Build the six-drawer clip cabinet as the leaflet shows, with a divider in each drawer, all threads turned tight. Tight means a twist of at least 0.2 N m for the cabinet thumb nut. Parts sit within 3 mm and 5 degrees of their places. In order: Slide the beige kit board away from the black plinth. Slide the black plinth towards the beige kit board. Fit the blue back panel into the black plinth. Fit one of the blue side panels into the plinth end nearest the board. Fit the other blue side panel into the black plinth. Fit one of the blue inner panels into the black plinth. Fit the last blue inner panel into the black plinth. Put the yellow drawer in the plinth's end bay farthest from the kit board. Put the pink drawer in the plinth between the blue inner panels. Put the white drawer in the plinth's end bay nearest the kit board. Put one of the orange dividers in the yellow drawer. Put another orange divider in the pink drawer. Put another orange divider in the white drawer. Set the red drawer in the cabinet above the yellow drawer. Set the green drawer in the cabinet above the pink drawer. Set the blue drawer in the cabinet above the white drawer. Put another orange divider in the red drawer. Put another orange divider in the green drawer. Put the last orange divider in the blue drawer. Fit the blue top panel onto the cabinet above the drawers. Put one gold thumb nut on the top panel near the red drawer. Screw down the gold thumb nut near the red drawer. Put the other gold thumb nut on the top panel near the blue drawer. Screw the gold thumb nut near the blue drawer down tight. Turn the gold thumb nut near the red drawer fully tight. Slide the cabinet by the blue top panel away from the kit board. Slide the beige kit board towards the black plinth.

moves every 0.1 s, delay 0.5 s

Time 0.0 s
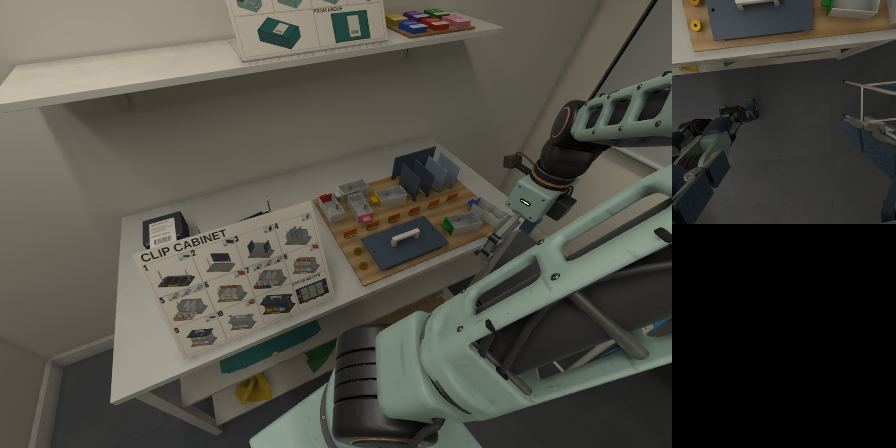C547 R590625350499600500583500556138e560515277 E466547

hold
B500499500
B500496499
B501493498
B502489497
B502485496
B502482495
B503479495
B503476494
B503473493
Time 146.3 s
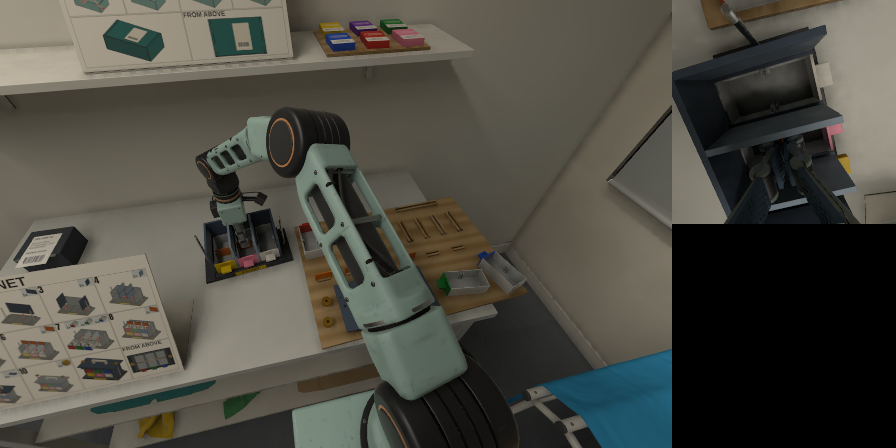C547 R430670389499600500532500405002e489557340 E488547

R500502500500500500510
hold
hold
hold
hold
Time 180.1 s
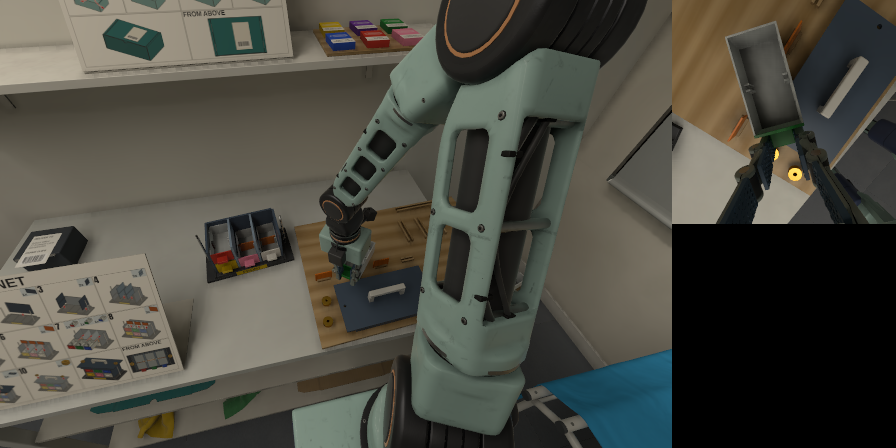C547 R494657349502600508596500471026e528514311 E488547

R444502492502475500500
R460511496502482500500
R480518500501491501500
R494513501
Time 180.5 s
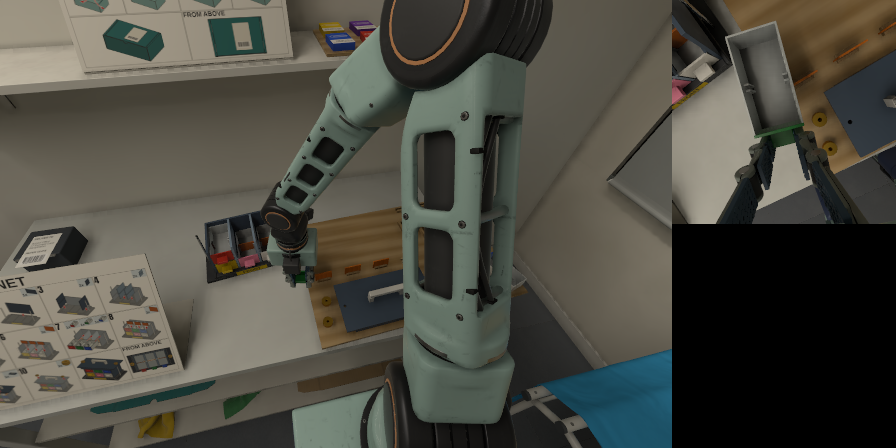C547 R466656345497599511599501515026e518517316 E488547

hold
hold
hold
R500500501
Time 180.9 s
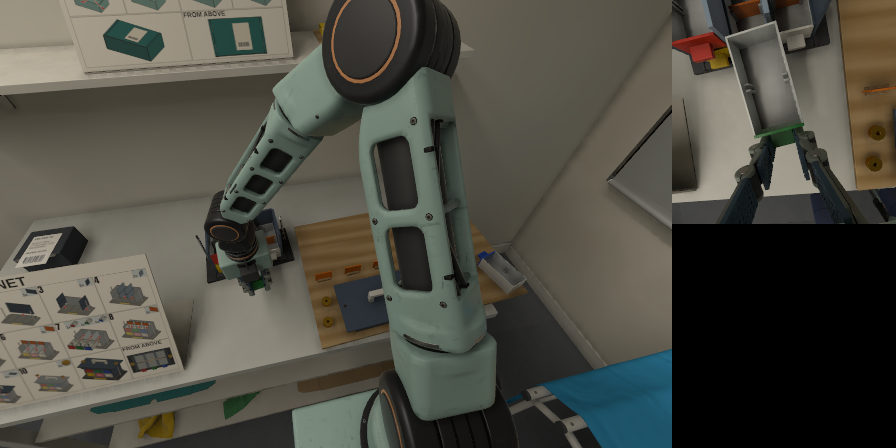C547 R449660343495599512591500541026e508523322 E488547

R500501503
R500502504
R500502505
R500501505
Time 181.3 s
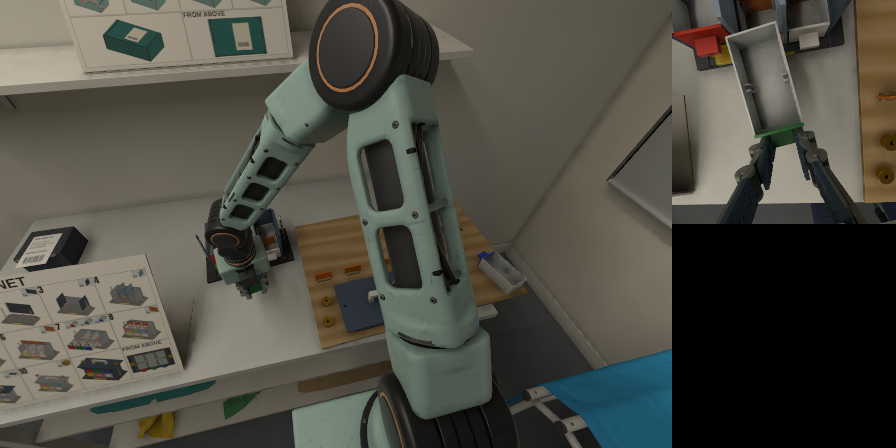C547 R448661343494599512591501542026e508524322 E488547

R500501505
R500500505
R501500504
R500500504500501501500
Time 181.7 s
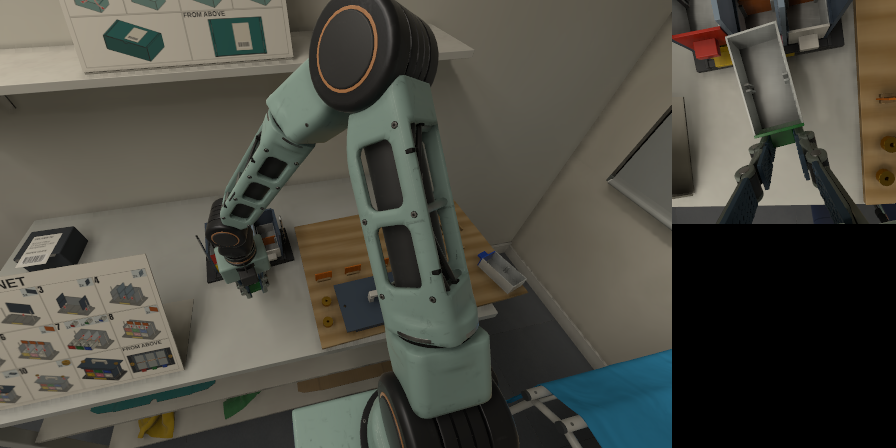C547 R448662345494599512591501542026e508525323 E488547

R498500504
R496499504501502500500
R496499504
R497500503500501500500
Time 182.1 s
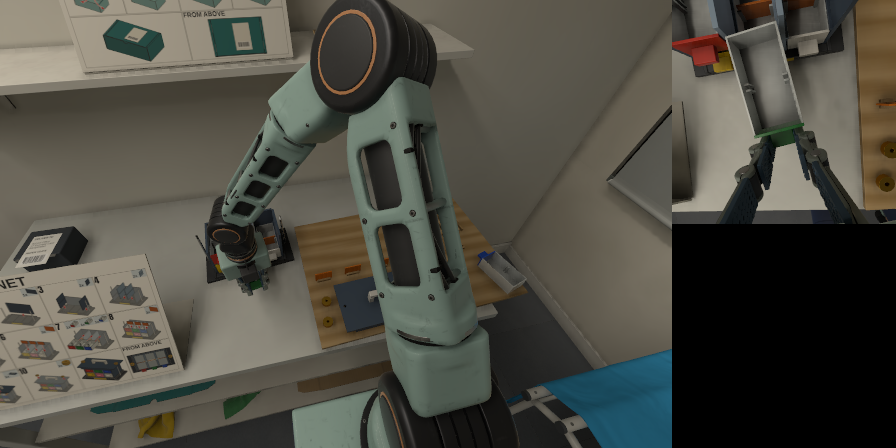C547 R448662347494599512591501542026e508526324 E488547

hold
hold
hold
R493500507501504500500
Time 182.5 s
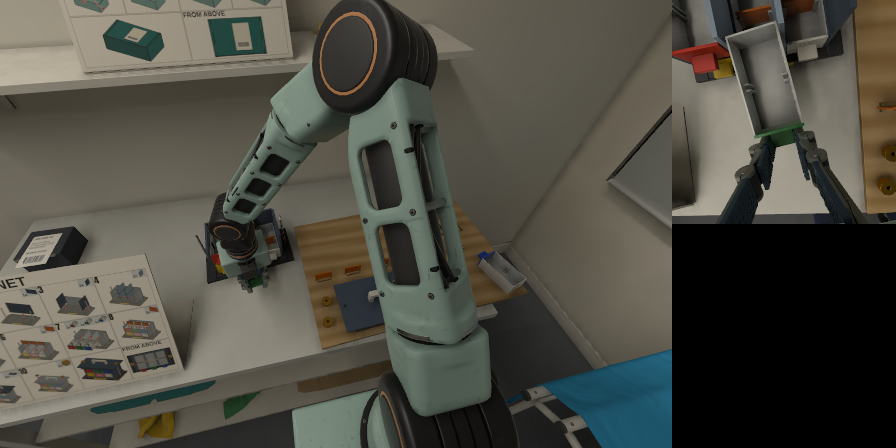C547 R447662348494599513592501540026e507526325 E488547

R486501516501507500500
R484502523500505500500e495515513
R486501528500503500500e498517516
R488501532e499517515
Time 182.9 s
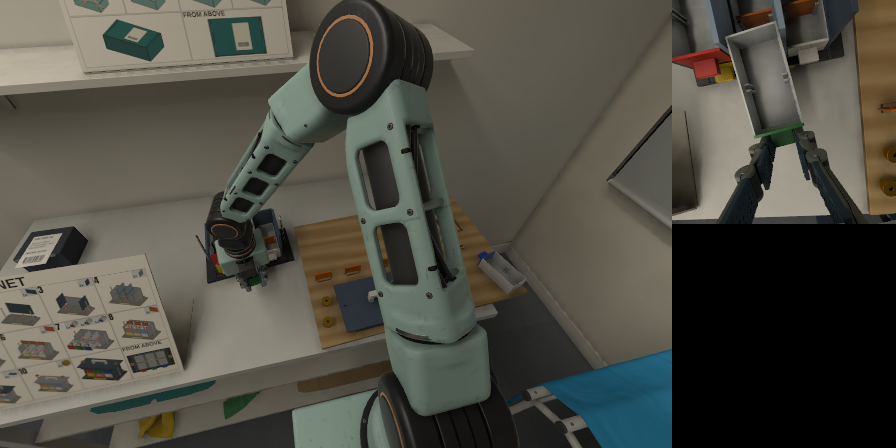C547 R447662349494599512592501539026e507527325 E488547

R489501532e498516513
R490501529501500501500e498515511
R492501524e498512509
R496501513e498507504
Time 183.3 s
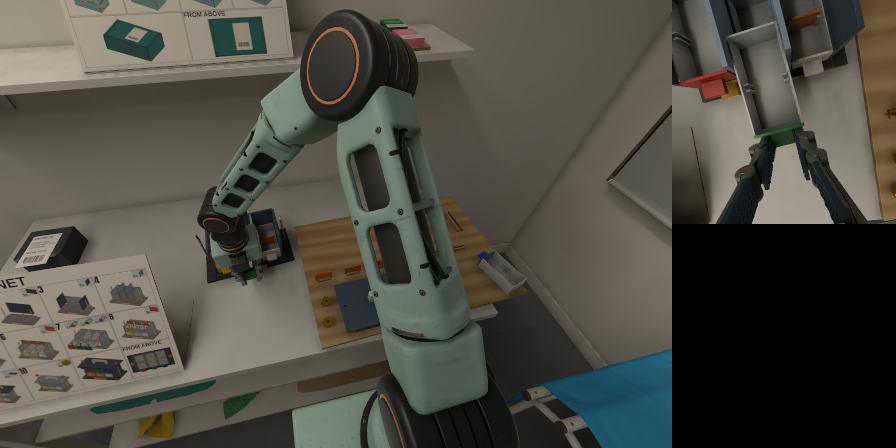C547 R441663356495599513595501532026e505532330 E488547

R498501504501500500500e499502501
R500500500
hold
hold
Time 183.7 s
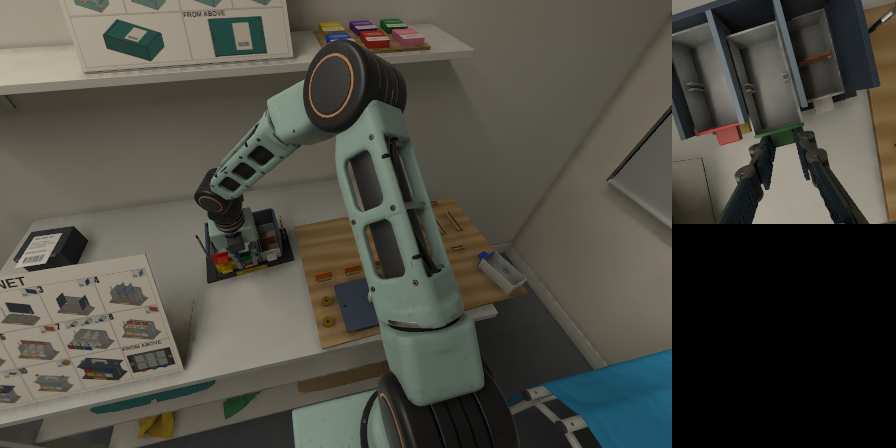C547 R437663369494599513595501532026e504539335 E488547

hold
R500500499500500500510
hold
R500500500
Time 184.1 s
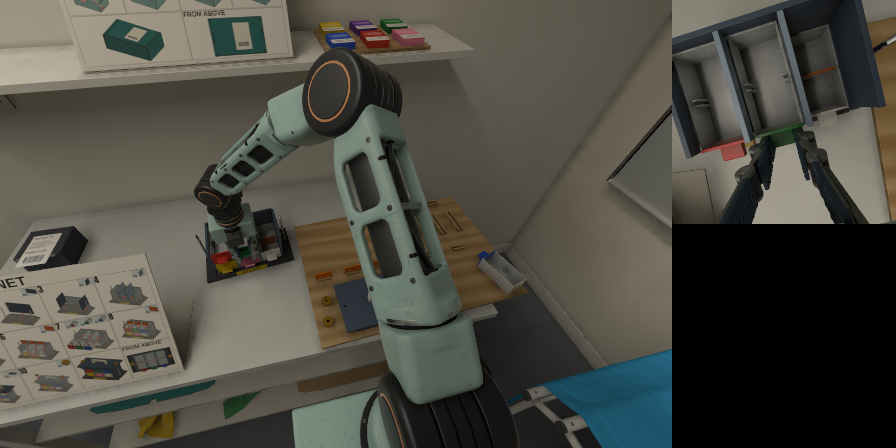C547 R436663372494599514595501532026e504539336 E488547

hold
hold
hold
R502491493
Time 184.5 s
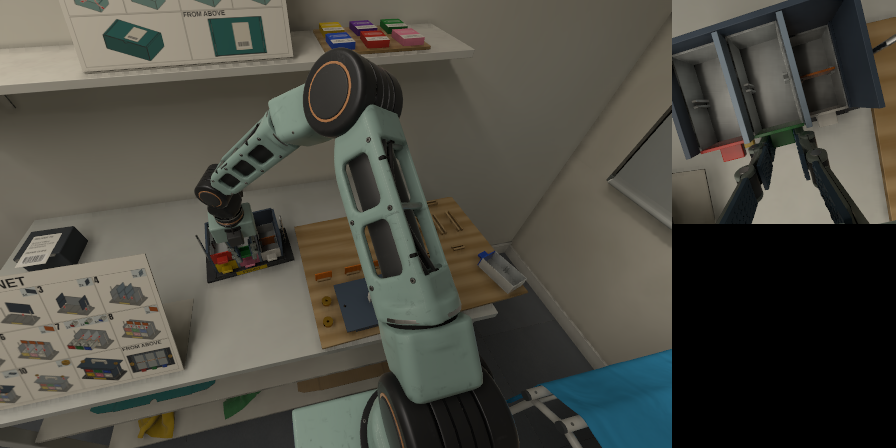C547 R436663371494599514595501532034e504539336 E488547

R506480488500501500508
R515467492499506501500
R526462500498512501500
R543475505497521501500
R556493505495528502500e531484489
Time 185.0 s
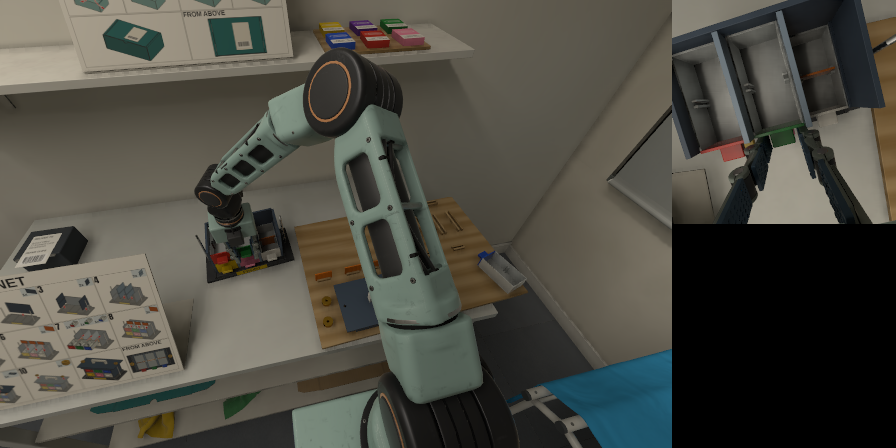C547 R436663371494599514595501532036e505538335 E488547

R564503507495531502500e533488491
R565505507495531502500e529489491
R563505506496532501500e525490490
R563504506496532500500e524493491
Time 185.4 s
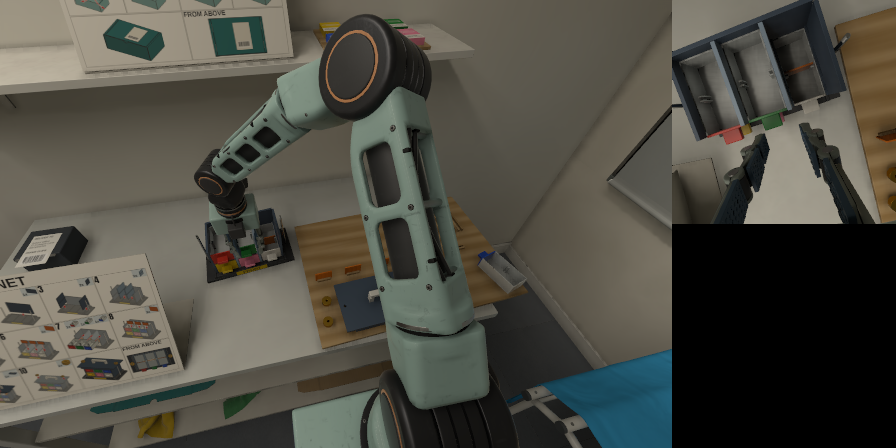C547 R444649369495599513598503520044e513527327 E488547

R564504507496531500500
R563504507496531500500
R563505506497531499500
R563505506497531499500
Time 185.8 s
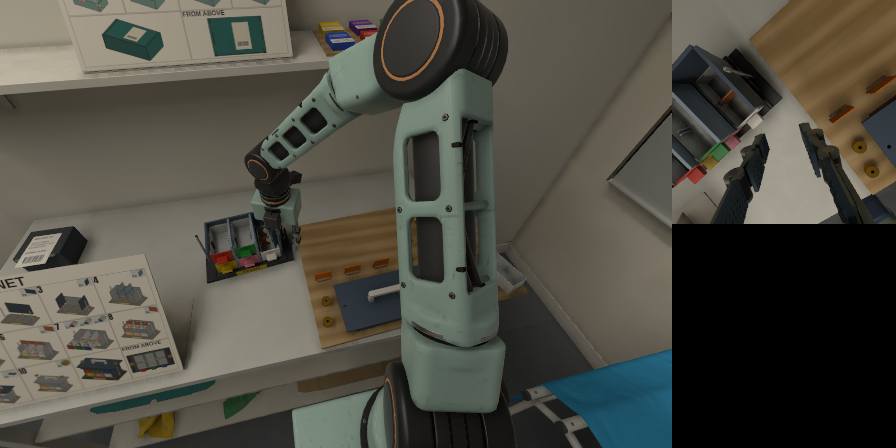C547 R475650372497600508594506467044e527522323 E488547

R564504507497531499500e521502498
R564504507497531499500e521504500
R563505506497531498500e518505501
R562504506497531497500e516506503
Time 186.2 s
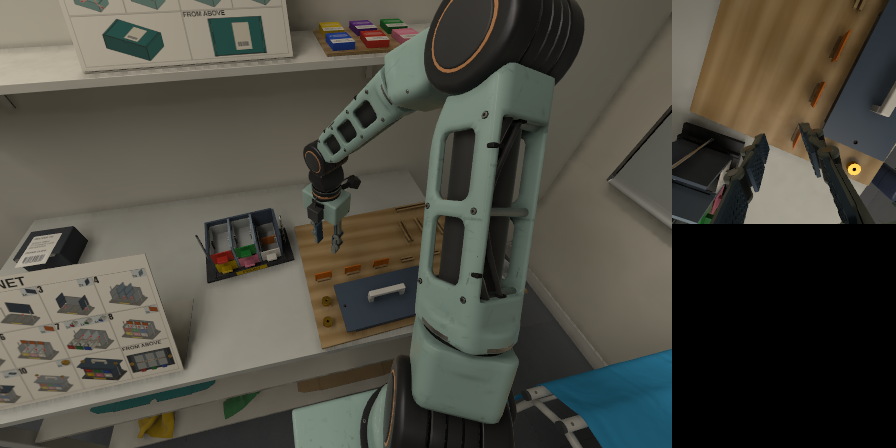C547 R499652375499600504573503431044e536520319 E488547

R563504507498531497500e516507504
R564505507498531497500e515509505
R564505506498532496500e515512507
R562504506498531496500
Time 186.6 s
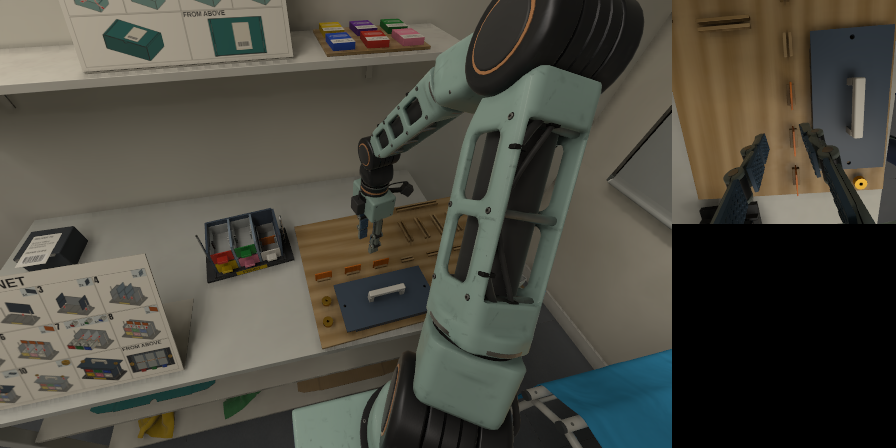C547 R527654377500600499533499406044e545521319 E488547

R563504506499531496500
R563504507499530495500
R564504507499531495500
R561505507499530495500e519523511
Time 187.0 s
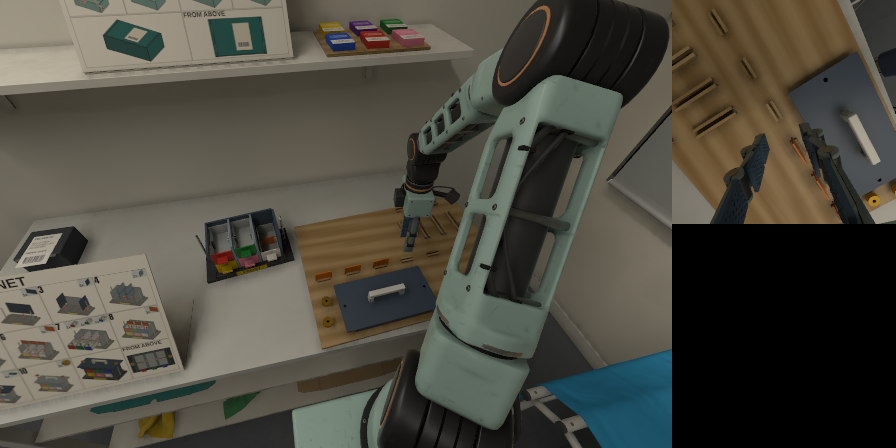C547 R558656381503600493480494402044e552526321 E488547

R560507506500529494500e520526512
R554510505500526494500
R535516504500517496500
R517520502500508498500
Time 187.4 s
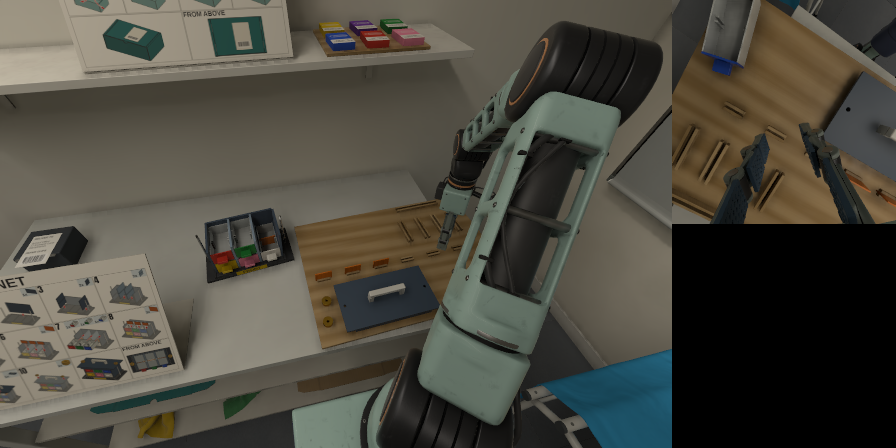C547 R582658383505599489442494419044e559534326 E488547

R504513501
R500504500
hold
hold
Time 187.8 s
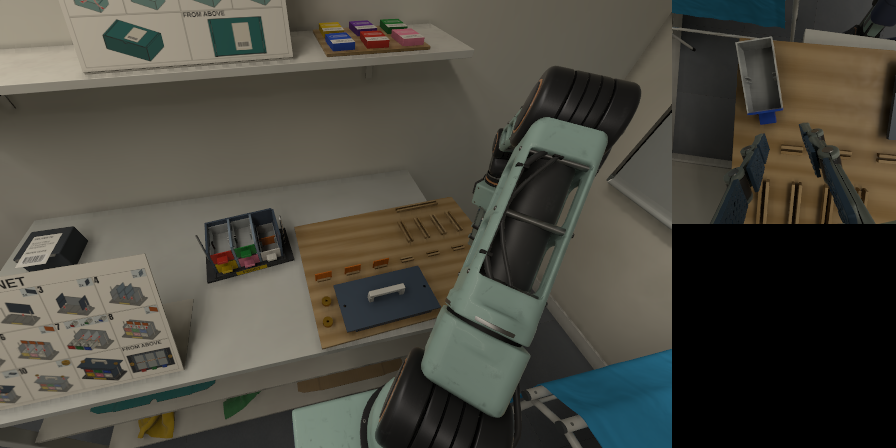C547 R606661385506599486414498449044e567546331 E488547

R501507500
R501514498
R501519497500501500500
R501519497
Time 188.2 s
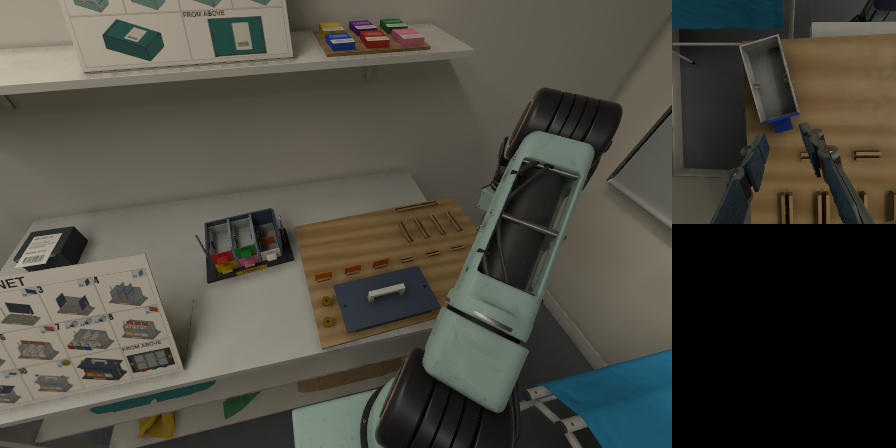C547 R609666386507599485412499453044e568548332 E488547

R501518498
R501515498
R501509499
hold
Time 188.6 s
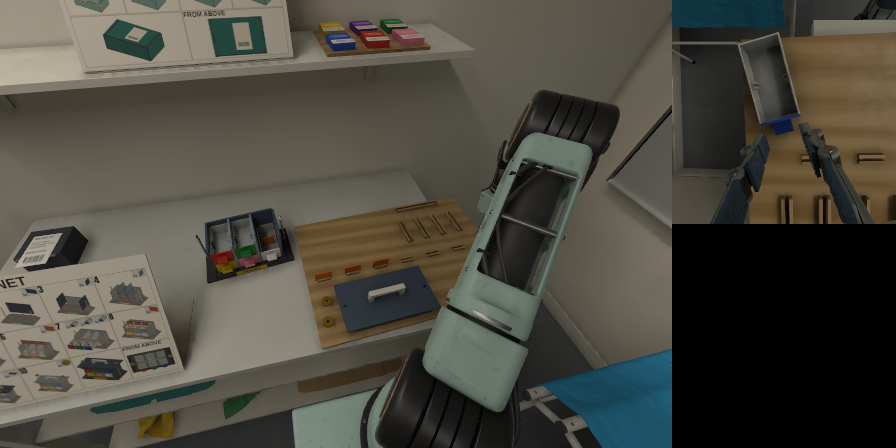C547 R609671385507599485412499453044e568550333 E488547

hold
R500500500500500500460
R500500500500500500460
R500500500500500500460
